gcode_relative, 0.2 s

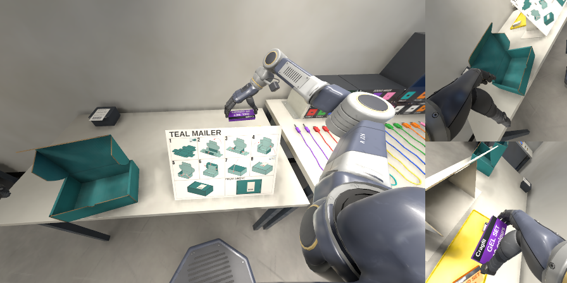R 589 -278 988, -2 -8 -100, 22 97 -8, 96, tips 15 -20 118, 21 110 120, 4 108 125, -13 108 121, -28 104 103. L 358 533 1003, 6 -6 -100, -75 66 -8, 96, tips 15 12 123, 21 -105 125, 4 -107 125, -12 -107 122, -27 -103 103. Base. Camera 110 -19 1390, 65 -17 -74, -25 -97 0

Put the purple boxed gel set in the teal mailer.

T1 G91 G1 X0.6 Y48.0 Z4.8 A-0.2 B-0.3 C-0.5 S96.0
T2 G91 G1 X0.0 Y0.0 Z0.0 A0.0 B0.0 C0.0 S95.5
